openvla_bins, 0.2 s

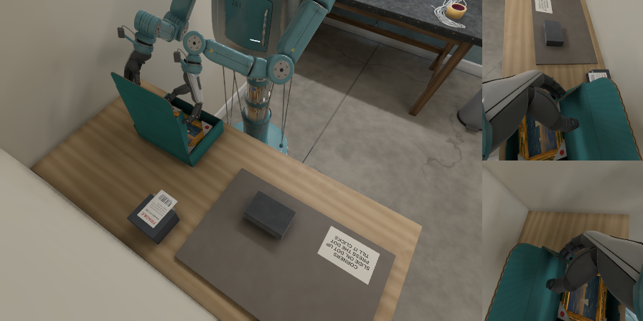R -379 -247 942, -1 100 3, -64 -3 76, 60, tips 15 9 124, 21 84 125, 5 84 125. L -212 -159 887, -73 63 28, -69 -65 -32, 61, tips 15 -10 124, 21 -85 125, 4 -87 126. Base. Camera 922, -1 -52 -85

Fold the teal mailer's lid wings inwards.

132 130 127 127 126 126 150 128 128 128 128 128 128 128 128 128 125 126 129 126 129 131 155 128 128 128 128 128 128 128 129 128 128 128 128
